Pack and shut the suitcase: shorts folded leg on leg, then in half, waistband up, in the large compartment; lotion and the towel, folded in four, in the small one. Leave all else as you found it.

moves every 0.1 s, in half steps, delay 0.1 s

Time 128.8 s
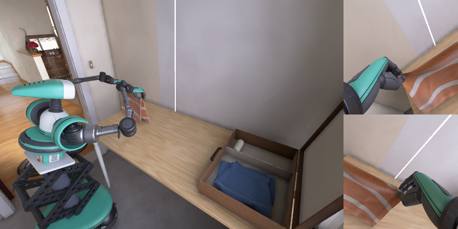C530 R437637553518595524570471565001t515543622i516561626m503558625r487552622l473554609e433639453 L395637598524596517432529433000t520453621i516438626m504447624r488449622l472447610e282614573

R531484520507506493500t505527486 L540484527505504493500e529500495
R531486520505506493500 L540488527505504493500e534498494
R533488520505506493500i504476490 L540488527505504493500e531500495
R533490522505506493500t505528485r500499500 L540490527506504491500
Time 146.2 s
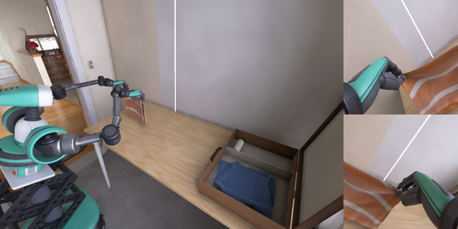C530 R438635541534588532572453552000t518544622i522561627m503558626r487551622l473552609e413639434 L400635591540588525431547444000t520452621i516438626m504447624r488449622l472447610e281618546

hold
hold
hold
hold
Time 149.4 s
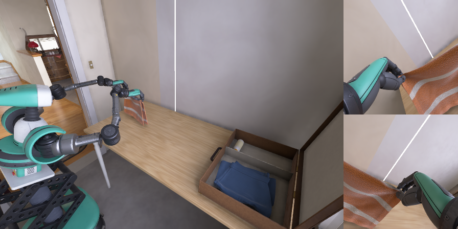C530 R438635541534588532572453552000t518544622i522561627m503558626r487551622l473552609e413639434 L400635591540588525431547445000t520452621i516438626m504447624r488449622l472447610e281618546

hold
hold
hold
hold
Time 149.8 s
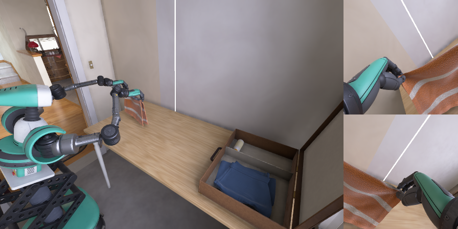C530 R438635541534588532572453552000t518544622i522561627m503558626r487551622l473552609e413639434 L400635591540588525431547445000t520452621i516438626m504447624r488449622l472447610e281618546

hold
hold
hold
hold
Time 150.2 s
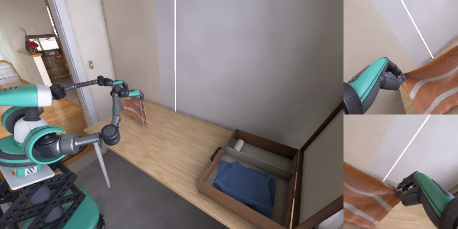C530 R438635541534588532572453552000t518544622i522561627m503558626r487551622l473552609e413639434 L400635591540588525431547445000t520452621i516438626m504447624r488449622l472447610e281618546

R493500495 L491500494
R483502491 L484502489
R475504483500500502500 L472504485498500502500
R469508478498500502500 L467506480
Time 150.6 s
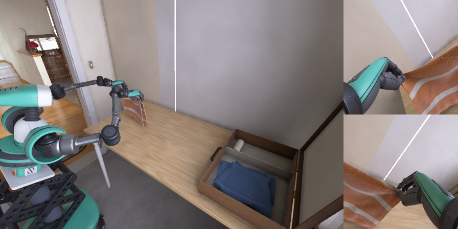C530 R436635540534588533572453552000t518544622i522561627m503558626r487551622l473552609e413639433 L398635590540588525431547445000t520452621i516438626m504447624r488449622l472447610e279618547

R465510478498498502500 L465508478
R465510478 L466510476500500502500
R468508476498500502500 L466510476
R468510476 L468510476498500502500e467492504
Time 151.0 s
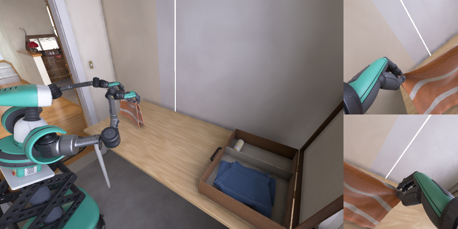C530 R429637535533589532572454553000t518544622i522561627m503558626r487551622l473552609e414641430 L391637585539589524431546444000t520452621i516438626m504447624r488449622l472447610e271618549

R468512474 L468510474497500504500e467492502
R470510474500500502500 L468510474
R477508482 L477510482
R486506489498500502500 L486506489
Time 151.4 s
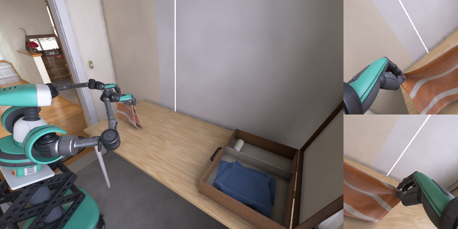C530 R422640530532589531572455553000t518544622i522561627m503558626r487551622l473552609e415641427 L384639580538589523430545444000t520452621i516438626m504447624r488449622l472447610e263618550

R493502495 L493502495
hold
hold
hold
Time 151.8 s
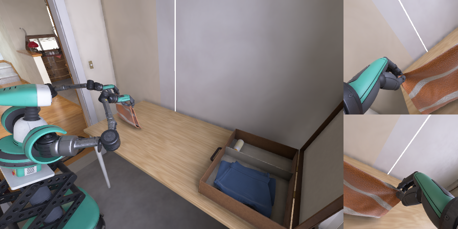C530 R420641528532590531572456553000t518544622i522561627m503558626r487551622l473552609e415642426 L382641578538590523430544444000t520452621i516438626m504447624r488449622l472447610e261618551

hold
hold
hold
hold
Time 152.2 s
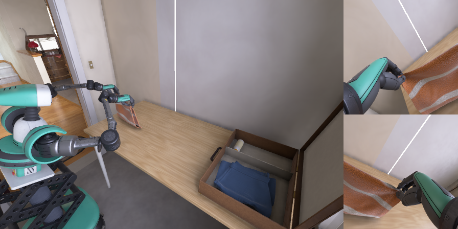C530 R420641529532590530572456553000t518544622i522561627m503558626r487551622l473552609e415642426 L382641578538590523430544444000t520452621i516438626m504447624r488449622l472447610e261618551

hold
hold
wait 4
R493504495 L493504495
R486510489 L486510489
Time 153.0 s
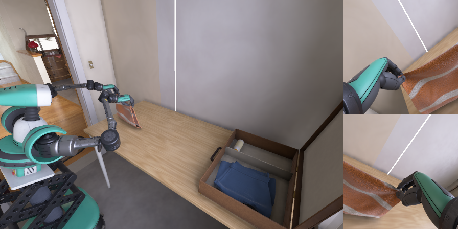C530 R420641529532590530572456553000t518544622i522561627m503558626r487551622l473552609e415642426 L382641578538590523430544444000t520452621i516438626m504447624r488449622l472447610e261618551

R479518482500500502500 L478518484498500502500
R473522479 L473522479
R473526479498500502500 L473526479500500502500
R473528479498500502500 L473526479499500504500
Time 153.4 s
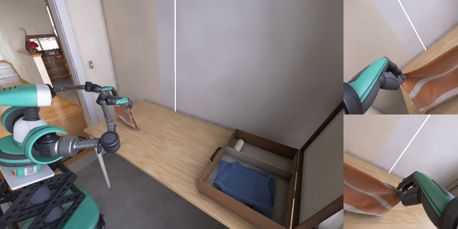C530 R416644525531590531573457553000t518544622i522561627m503558626r487551622l473552609e415644424 L378644575537590522430543443000t520452621i516438626m504447624r488449622l472447610e257620551

R473528479497500504500e502504488 L473528479497500504500
R473528479e502502486 L473528479e476504500
R473528479498500502500 L473530481498500502500
R475528479498500502500 L475528479497500504500
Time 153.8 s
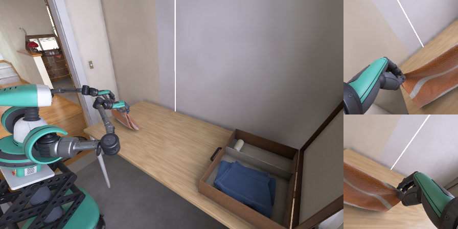C530 R410651521529591529573459554000t518544622i522561627m503558626r487551622l473552609e416645421 L372651571536591521429541443000t520452621i516438626m504447624r488449622l472447610e252622552

R475532479497500504500 L475532481
R477532482497500504500 L475532481497500504500
R477532482 L477532482
R477530482498500502500 L477530482498500502500
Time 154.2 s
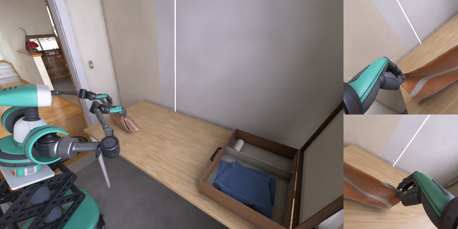C530 R405658517528592528574461555000t518544622i522561627m503558626r487551622l473552609e415648418 L366658567534592520428539442000t520452621i516438626m504447624r488449622l472447610e247624552

R477532482497500504500 L477532482497500504500
R476532484497500504500 L477532482497500504500
R476534484497500504500 L477532482497500504500
R479532482497500504500 L476534484497500504500e486506498
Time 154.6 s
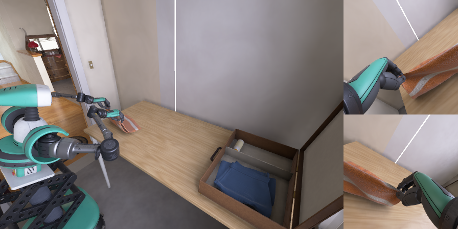C530 R400665513526593527575463555000t518544622i522560627m503558626r487551622l473552609e415650417 L362665563532593518428537442000t520452621i516438626m504447624r488449622l472447610e243627552

R479534482497500504500e500506490 L476534484497500504500
R477534482497500504500e499506492 L479532482497502504500
R477532482497500504500e499508494 L479532482497500504500
R477534482495498503500 L477534482497500504500
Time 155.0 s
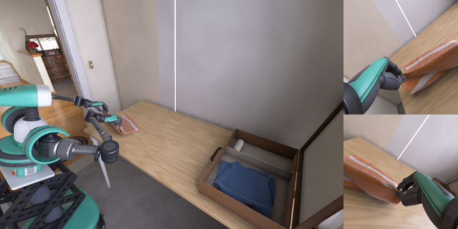C530 R395672509524594525576466556000t518544622i522560627m503558626r487551622l473552609e415652415 L357672559530594517427534441000t520452621i516438626m504447624r488449622l472447610e239629551

R478532484495500503500 L478532484497500504500
R478532484497500504500 L478534484497500506500
R478534484497500504500 L479534482497500506500
R479534482497500504500 L478532484497500504500
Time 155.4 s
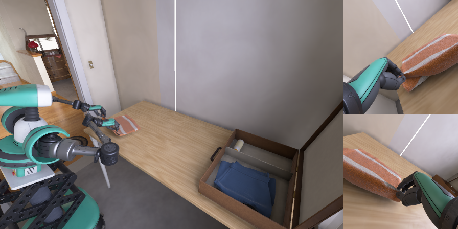C530 R390680505521595523576469557000t518544622i522560627m503557626r487551622l473552609e414655414 L352680555527595515426531441000t520452621i516438626m504447624r488449622l472447610e237632551

R479534482497500506500 L476534484497500504500
R480532484495500505500 L478532484497500504500
R484524489 L484524487497500504500
R489514492 L491516492
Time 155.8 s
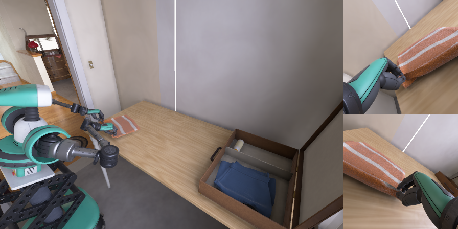C530 R385687501518596520577473558000t518543622i522560627m503557626r487551622l473552609e414658413 L347687551525596513425527440000t520452621i516438626m504447624r488449622l472447610e234635550

R495508495500500502500
L498502498
hold
hold
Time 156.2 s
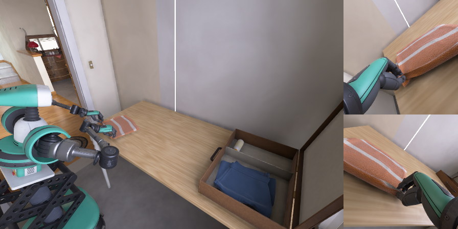C530 R384689500517597520577474558000t518543622i522560627m503557626r487551622l473552609e413659412 L346689550524596512425526440000t520452621i516438626m504447624r488449622l472447610e233636550

hold
hold
L500500500
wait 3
B494502500
B483504500
R496496497 B477506500
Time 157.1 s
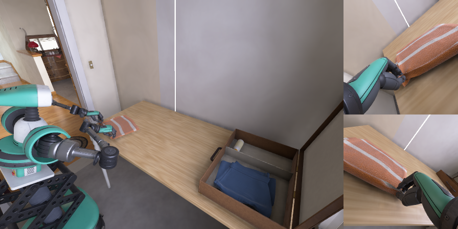C530 R383690500517597520578475558000t518543622i522560627m503557626r487551622l473552609e413659412 L345690550524596512424526440000t520452621i516438626m504447624r488449622l472447610e232636550

L493494495500500500500 B481505500
hold
hold
hold
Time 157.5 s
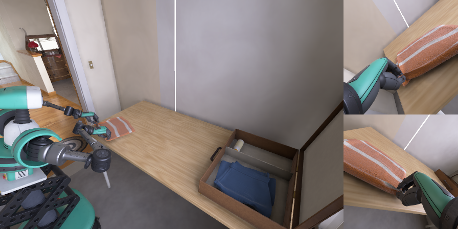C530 R377689495517596520577474558000t518543622i522560627m503557626r487551622l473552609e406659407 L338689545524596512424526440000t520452621i516438626m504447624r488449622l472447610e226635545

hold
hold
hold
hold
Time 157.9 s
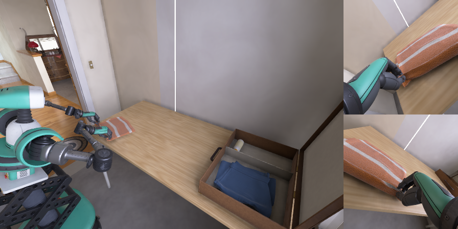C530 R377689495517596520577474558000t518543622i522560627m503557626r487551622l473552609e407659408 L339689546524596512424526440000t520452621i516438626m504447624r488449622l472447610e227635545

hold
hold
hold
R503488505 L503488505
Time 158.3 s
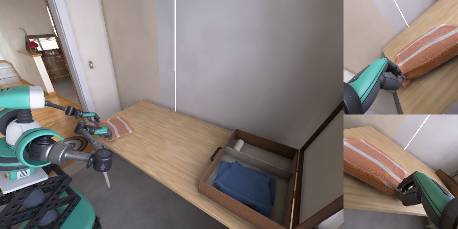C530 R378689496517597520578474558000t518543622i522560627m503557626r487551622l473552609e407659408 L339689546524596512424526440000t520452621i516438626m504447624r488449622l472447610e227636545

R510478510 L508478510
R515464517 L514464515
R519456520500498502500 L517454517
R521448522 L517448519500498502500
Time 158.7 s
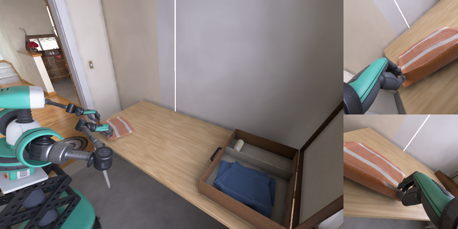C530 R380684498517597520577475558000t518543622i522560627m503557626r487551622l473552609e407658409 L341684548524596512424526440000t520452621i516438626m504447624r488449622l472447610e228634545

R521448520 L515448517
R517446519498498502500 L514446513498498502500
R517446517e506474513 L512446512498498502500e514472500
R516444513500496502500 L510444510500498502500e516470499
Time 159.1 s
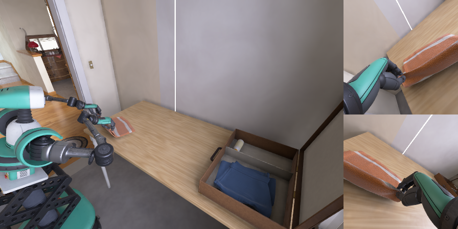C530 R384672503515597519577476559000t518543622i522560627m503557626r487551622l473552609e408654412 L345672551522597511425524439000t520452621i516438626m504447624r488449622l472447610e230630546

R512444510500496502500 L509444508500496502500e516474499
R511442508498496502500 L507444505497496504500e510476500
R509442506498496502500 L506440501e513476498
R506442501497496504500 L504442499497498504500e513476498
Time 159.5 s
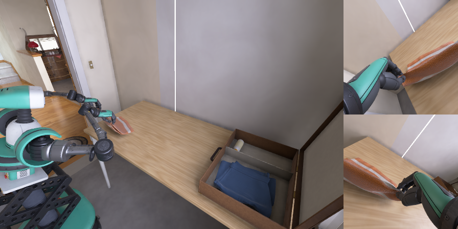C530 R387660505514597518575478562000t518543622i522560627m503557626r487551622l473552609e409648415 L347660553520597510426522437000t520452621i516438626m504447624r488449622l472447610e233624546

R503438496e501482504 L501440496497496504500e511474496
R501442494497496504500e499478516 L497442493497496504500e511474496
R501444494495496503500e504474511 L495442491497496504500
R501444494495496503500e503466509 L494444489497496504500
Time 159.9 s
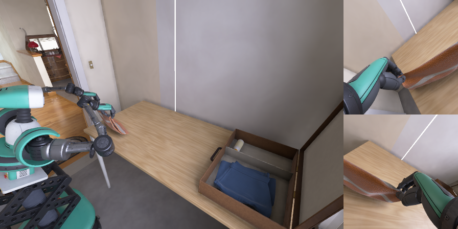C530 R388648504511598516574481564000t518543622i522560627m503557626r487551622l473552609e409643417 L346648552517598509427519434000t520452621i516438626m504447624r488449622l472447610e236618545

R499440494497494504500e500454500 L492440486497494504500
R497442491497494504500e501452494 L491444484497494504500
R498444489497494506500e499454494 L489444482497496504500
R498448489495494505500e497456493 L487448479495496505500
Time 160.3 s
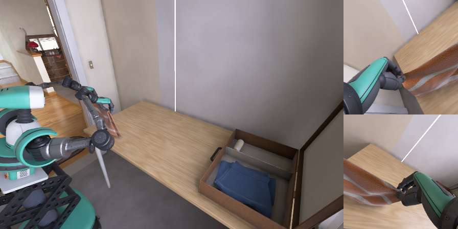C530 R387636503508599514572485568000t518543622i522560627m503557626r487551622l473552609e409635418 L345636549515599507429515431000t520452621i516438626m504447624r488449622l472447610e238613543

R496448487495494505500e495454491 L486448477495494505500
R493454483495492507500e494456489 L483454471495492507500
R493462481495492507500e494464487 L478464466492492509500
R490476476493492507500e495470483 L474476461493494507500
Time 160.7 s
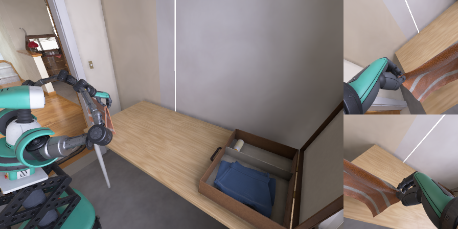C530 R386625499502599510569491572000t518543622i522560627m503557625r487551622l473552609e408625416 L341625543510599504432509427000t520453621i516438626m504447624r488449622l472447610e240607541

R481490468493492507500e499478473 L469490456493494507500
R476500465493494507500t501529485e500488478 L466500453493494507500
R476500463493494505500e497490473 L466500453493494507500
R474498461493494505500i498476490r500499500e497486473 L466498453493496505500
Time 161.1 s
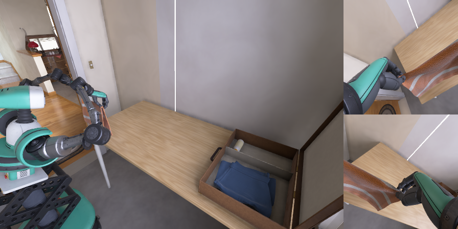C530 R382624493497600505565498576000t519543623i522560626m503556625r487551622l473552609e408621411 L334623533506600499435503424000t520453621i516438626m504447624r488449622l472447610e238605540

R473498459493496505500m501490495e497486473 L466500453493496505500
R472498461493496505500 L468500454493496507500
R472498461493494507500e496490477 L467500456493496507500
R474504463490494510500t504529484e494488477 L468504460490496510500
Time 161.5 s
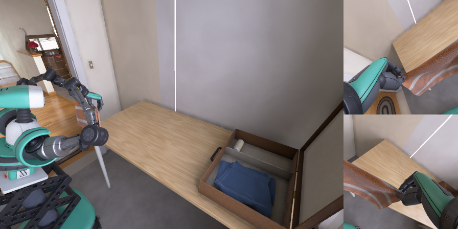C530 R376623484494600500562504578000t516543623i515560626m502555625r487550622l473552609e407618405 L327623523502600494437496422000t520453621i516438626m504447624r488449622l472447610e236602538

R479510468488496512500 L474510465488498512500
R487528479488498510500 L485528479488500510500
R495548491488500508500 L494548491488500508500
R498558500491500506500 L498558498491500506500
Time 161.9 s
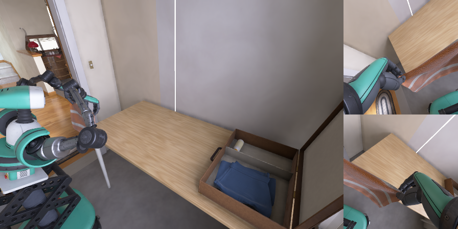C530 R372628478487599492560514579000t516543623i516560626m502555625r487550622l473552609e407618401 L322628516495599486439486422000t520453622i516438626m504447624r488449622l472447610e235603538

R500558500493500505500 L498558500493500505500e495516507
R500556498495500503500 L498556500495500505500
R498556498495500503500 L498556500495500503500
R500558500495500503500 L500558500495500503500
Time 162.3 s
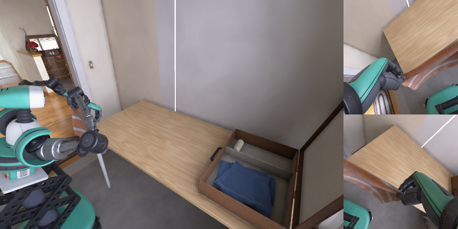C530 R371641477483598487559520578000t516543623i516560626m503555625r487550622l473552609e408622399 L322641516491598481439479423000t520453622i516438626m504447624r488449622l472447610e235607540

R500558500495500503500 L500558502495500503500
R502558500495500503500 L500556500497500504500
R500554500 L498554500497500504500
R500540498498500502500 L498540500e497512504
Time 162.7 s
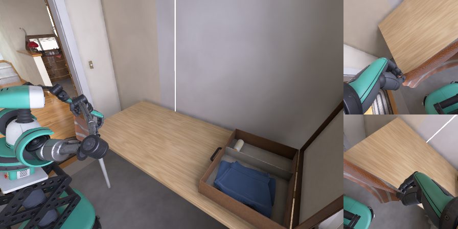C530 R371654478481597484558525578000t516543623i516560626m503555625r487550622l473552609e408627396 L322653516489597478440476424000t520453622i516439626m504447624r488449622l472447610e234612543

R500524500 L498526500498500502500e498506502
R500510500t503530484 L500510500e500500500
hold
R500500498
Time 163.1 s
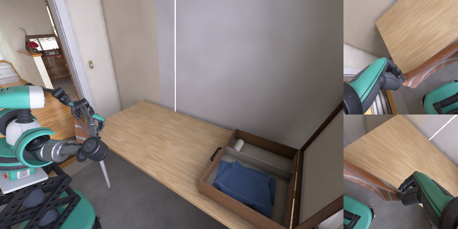C530 R371658478480597483558525577000t517543623i517560626m503555625r487550622l473552609e409630395 L322659516488596476440474424000t520453622i516439626m504447624r488449622l472447610e234614543

hold
hold
R500498500
hold
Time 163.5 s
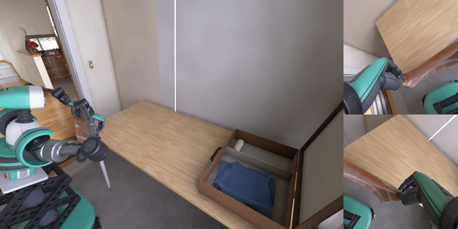C530 R371659477480597483558525578000t517543623i517560626m503555625r487550622l473552609e408630395 L322658516488596477440474424000t520453622i516439626m504447624r488449622l472447610e234614543

R500498500 L500500500
R503502505 L503504505
R508508512 L508508512
R515514519498500502500 L513512519
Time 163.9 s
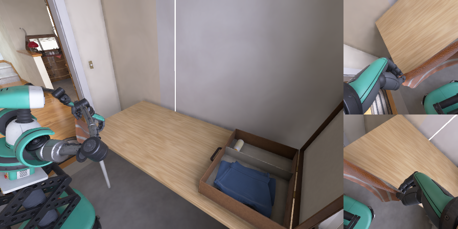C530 R372659478480597483558525578000t517543623i517560626m503555625r487550622l473552609e409630395 L322659517488596477440474424000t520453622i516439626m504447624r488449622l472447610e234614543

R520516524 L518516524
R522518526 L521518528498500500500
R521518528 L521518528
R521516528500500500500e502500514 L521516528
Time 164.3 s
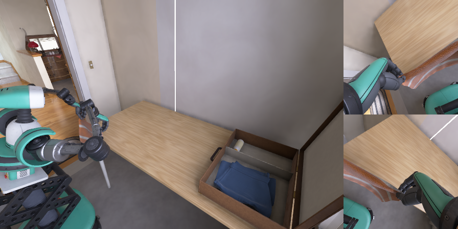C530 R376663483480596482558527577000t517542623i517560626m503555625r487550622l473552609e409631398 L326663522488596476440473425000t521453622i516439626m504447624r488449622l472447610e236616544

R521516528e502498514 L521516528
R521516528 L521516528500500500500
R521516528500500500500 L521516528e514502502
R524516527 L521516528e514500502
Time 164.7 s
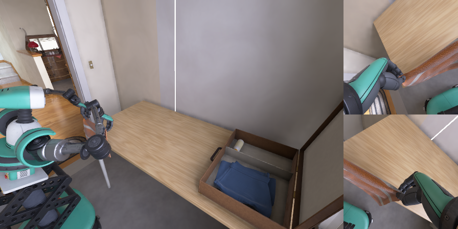C530 R381667490480596482557527577000t517542623i517560626m503555625r487550622l473552609e410632402 L331667528487596475440473425000t521453622i516439626m504447624r488449622l472447610e239618545

R522516526500500502500 L521516528500500500500e516502503
R521516528 L521516528
R523516529 L521516528
R521514528 L521514528
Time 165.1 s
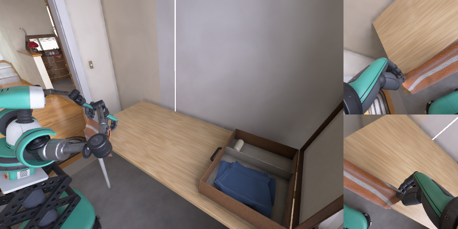C530 R386670496479596481557528577000t517542623i517560626m503555625r487550622l473552609e410633406 L336670535487596475440472425000t521453622i516439626m504447624r488449622l472447610e243619546

R521516528 L521514528500500500500
R521516528 L521514528
R521514528 L521514528
R521514528498500500500 L521516530
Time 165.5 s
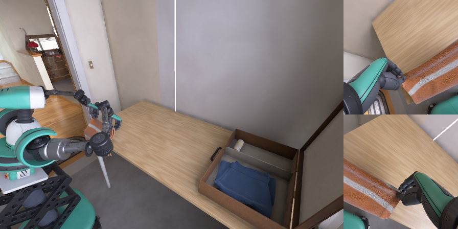C530 R391674502479596481557528577000t517542623i517560626m503555625r487550622l473552609e410635410 L341674541487596475440472425000t521453622i516439626m504447624r488449622l472447610e247621547

R523514529 L523514530500500500500
R523514529 L523514529
R523514529 L521514528
R521514528 L521514528500498500500e520502500
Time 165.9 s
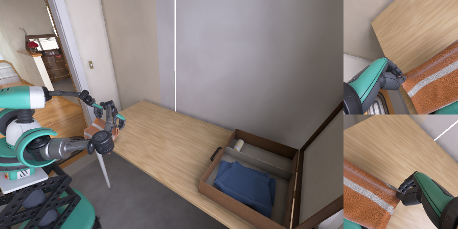C530 R396677509479596480557529577000t517542623i517560626m503555625r487550622l473552609e410636415 L346677547486596475440472425000t521453622i516439626m504447624r488449622l472447610e251623547

R521512528 L521512530e525498498
R521512528 L523512530500500500500
R523512529500500502500 L523512530
R523512530e495498526 L523512529500500500500
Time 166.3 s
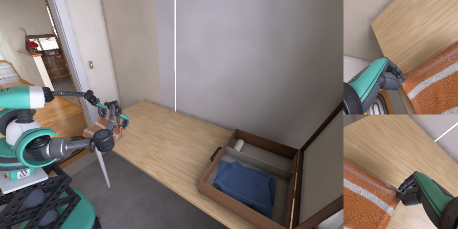C530 R400680515479596480557529577000t517542623i517560626m503555625r487550622l473552609e409637420 L351680554486596474440471425000t521453622i516439626m504447624r488449622l472447610e256624547

R523512530 L523512529
R523510529 L523512529498500500500
R523510529 L523510530
R523510530498502500500 L521510530
